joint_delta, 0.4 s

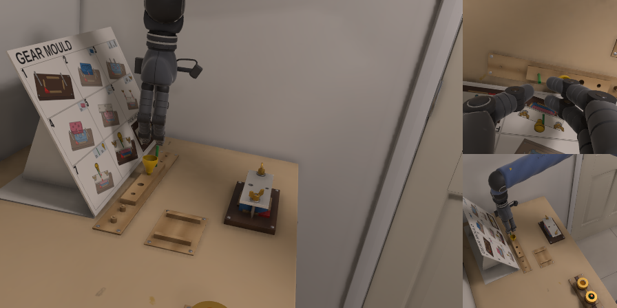R joints 97 24 -120 54 -73 22 1, 994 -320 913, -3 1 -100, -51 86 3, 16, tips 0 -20 177, 15 19 178, -15 18 178. Torso joints 728. Base. Camera 438 355 1243, 44 -81 -38, -84 -52 16

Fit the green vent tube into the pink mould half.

R493501502500507495501501t500500499i500500500m500501500 B500500500
